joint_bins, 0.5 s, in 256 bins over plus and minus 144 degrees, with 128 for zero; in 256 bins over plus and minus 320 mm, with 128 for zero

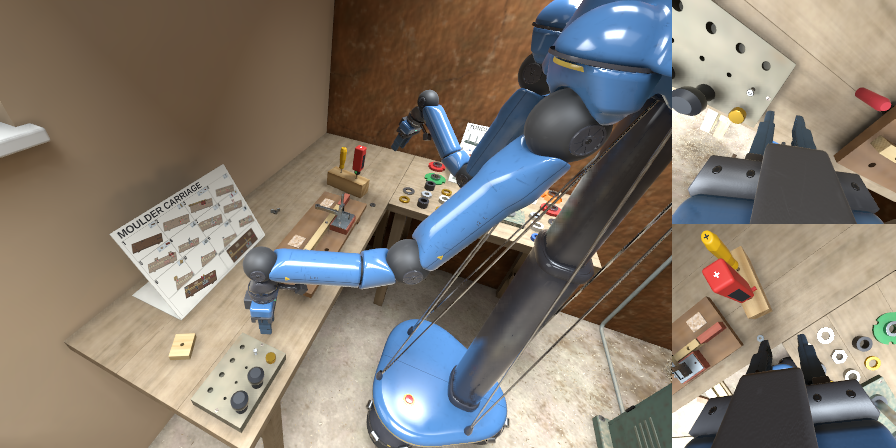R joints 33 7 123 4 -108 -8, 445 -439 261, 34 -15 -93, -40 -92 0, 38. L joints 25 24 68 0 -92 -2, 535 424 85, 0 0 -100, 39 -92 0, 28. Torso joints 785. Base. Camera 233 811 814, 27 -73 -63, -91 -40 8

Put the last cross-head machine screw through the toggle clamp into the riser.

128 128 128 128 128 128 103 133 132 121 128 131 117 75 128 128 128 128
